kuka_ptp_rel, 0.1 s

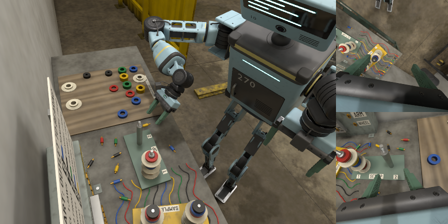R joints 110 52 -102 129 -139 81 94, 504 -229 967, 64 -10 -76, -16 -99 -1, 62. L joints 140 39 -87 78 -71 115 -136, 506 268 1260, 0 0 -100, 0 100 0, 110. Torso joints 452. Base. Camera 985 259 1755, -51 -44 -74, -72 69 9

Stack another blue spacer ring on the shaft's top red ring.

R: PTP_REL {A1 -0.53, A2 1.86, A3 -0.33, A4 1.04, A5 -0.42, A6 1.96, A7 2.71}
L: PTP_REL {A1 0.11, A2 0.02, A3 0.05, A4 0.02, A5 0.03, A6 0.07, A7 0.02}
